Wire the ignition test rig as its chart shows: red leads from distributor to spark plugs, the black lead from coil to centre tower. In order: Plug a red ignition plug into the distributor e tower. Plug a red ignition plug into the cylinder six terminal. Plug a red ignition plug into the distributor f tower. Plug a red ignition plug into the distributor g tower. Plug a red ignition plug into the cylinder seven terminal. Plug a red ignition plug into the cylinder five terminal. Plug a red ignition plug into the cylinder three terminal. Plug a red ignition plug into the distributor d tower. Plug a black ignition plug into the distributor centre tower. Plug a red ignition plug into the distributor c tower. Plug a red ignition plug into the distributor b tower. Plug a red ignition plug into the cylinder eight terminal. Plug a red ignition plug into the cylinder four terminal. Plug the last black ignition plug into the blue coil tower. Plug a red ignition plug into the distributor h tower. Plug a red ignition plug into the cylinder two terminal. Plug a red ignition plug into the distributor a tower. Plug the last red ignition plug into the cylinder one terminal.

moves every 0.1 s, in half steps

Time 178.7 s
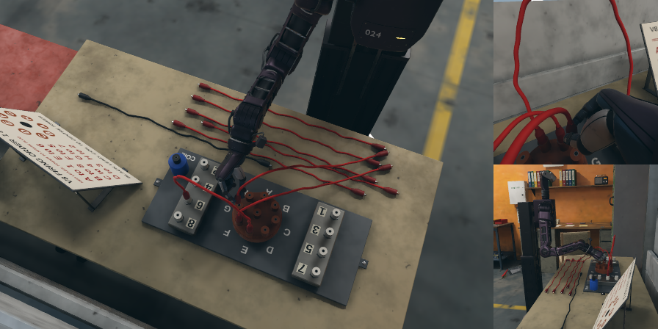C565 R489759347532568433410500457003t512528604i513552605m506538553r491536547l482535543e522746447

hold
hold
hold
hold
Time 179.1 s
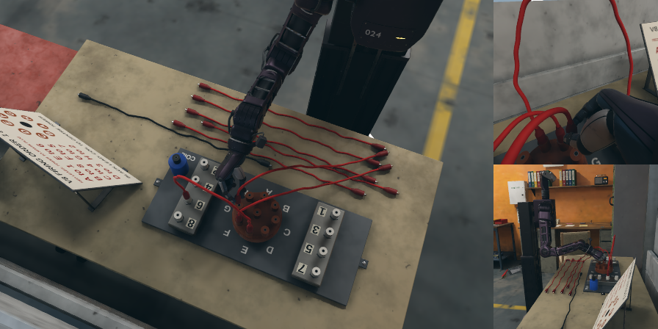C565 R489759347532568433410500457003t512528604i513552605m506538553r491536547l482535543e522746447

hold
hold
hold
hold
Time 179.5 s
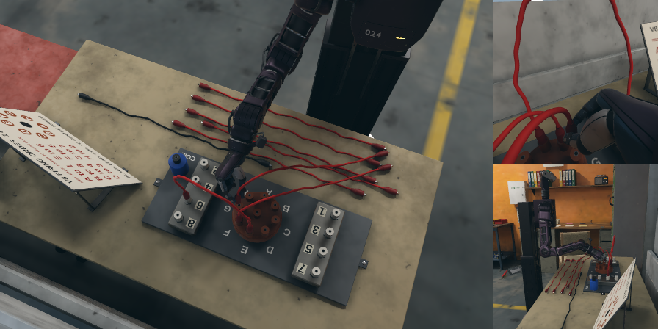C565 R489759347532568433410500457003t512528604i513552605m506538553r491536547l482535543e522746447

hold
hold
hold
R503506501503500498500
R503512501509500496500
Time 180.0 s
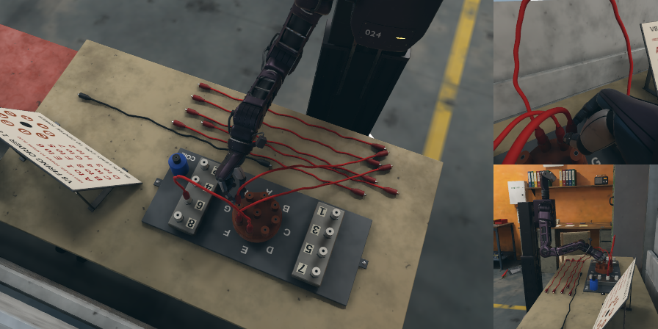C565 R489760347532568434410500457003t512528604i513552605m506538553r491536547l482535543e522746447

R504520499514500496500
R503522498515500497500
R503522498511500498500
R502518499506500498500
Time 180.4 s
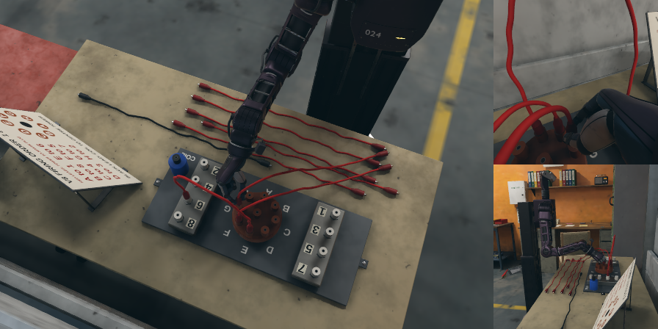C565 R490764347533573440410506457003t513528604i513552605m506538553r491536547l482535543e522746445

R503518501
R503514501
R503508501
hold
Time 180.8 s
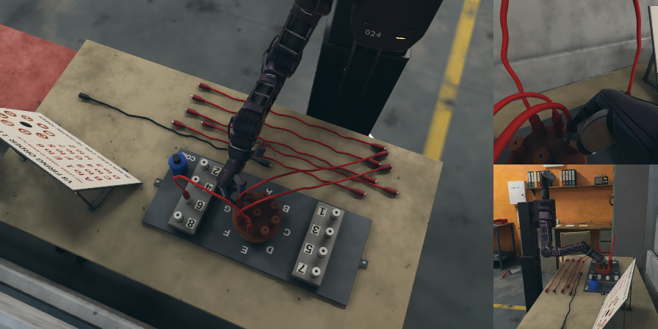C565 R490767347534573441410507457003t513528604i513552605m506538553r491536547l482535543e522746445

hold
hold
R503506501498500501500t506529485i506471485
R503510501497500502500t506533482i507468482
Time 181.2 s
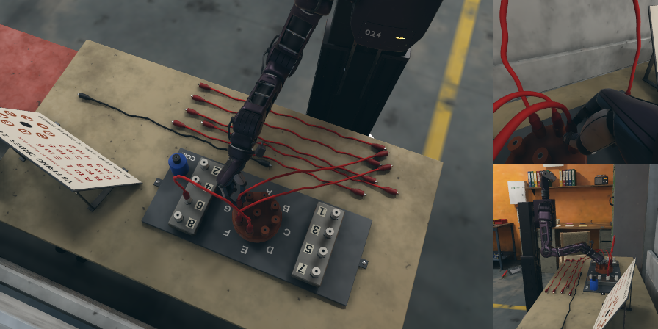C565 R490767347533573440410506457003t514529604i513552605m506538553r491536547l482535543e522747445

R503516501t506534482i507468481
R506520501t505533482i507467481
R506524501e497498509
R508526502e493498512
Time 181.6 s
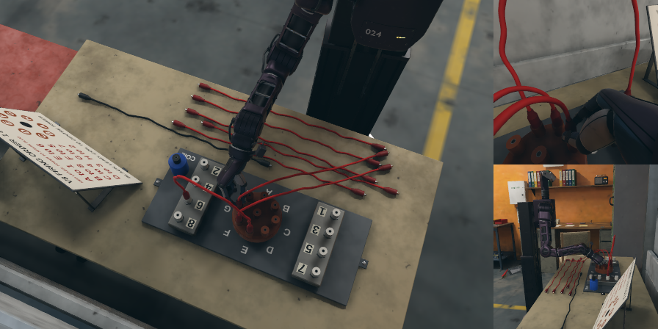C565 R490769347532572438410504457003t516529604i514552605m506538553r491536547l482535543e522746446

R508528502e495498511
R510524501
R509520499
R509520499
hold
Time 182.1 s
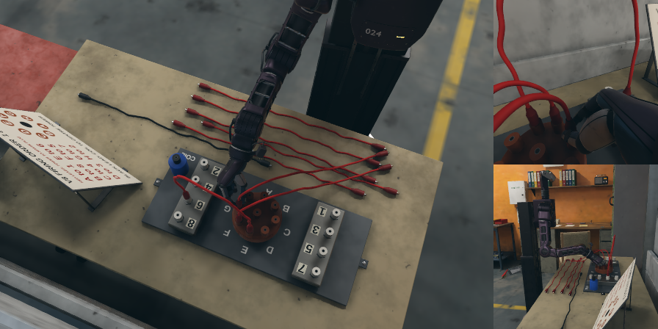C565 R490770348532572438410504457002t517530604i514552605m506538553r491536547l482535543e521746447

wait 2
R503508498t500518493i503481493
R498498497t500499500i500499500
R497498495t500498500i499502500
R499498496500500500500t500497500i499504500
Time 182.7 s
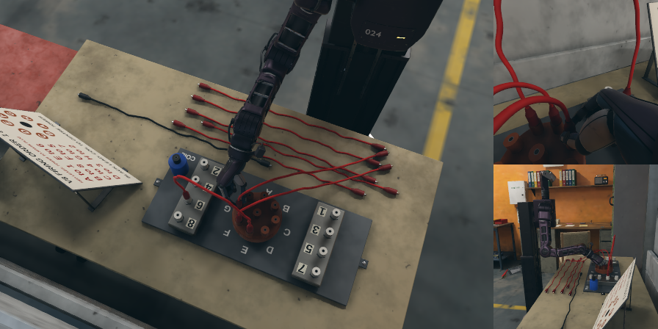C565 R489770348533573440410505457006t517526604i514553606m506538553r491536547l482535543e521746447

R498496504t499495500i499506500m500499502r500500501l500500501
R495490511t497495500i499503500m500500505r500499504l501498502
R490486521t496496500m500499506r500499503l500498504
R489482527t497499500m499500505r500499505l500499502
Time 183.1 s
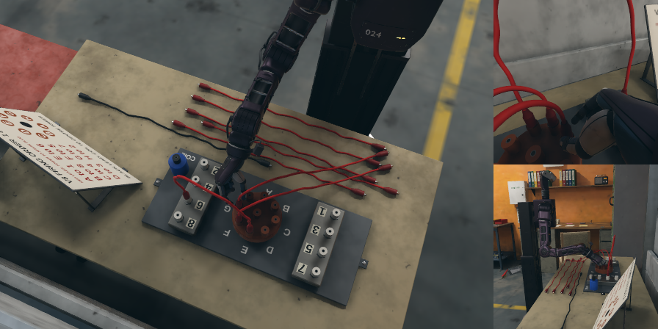C565 R488768350533572439410505457013t514521604i513558605m506537558r491535550l482533545e520745449

R488480529500496500500m499500504l500500502
R489482531500494500500m500500502r500499504
R494482538501492502500m500500502
R501480545499488503500l500500501
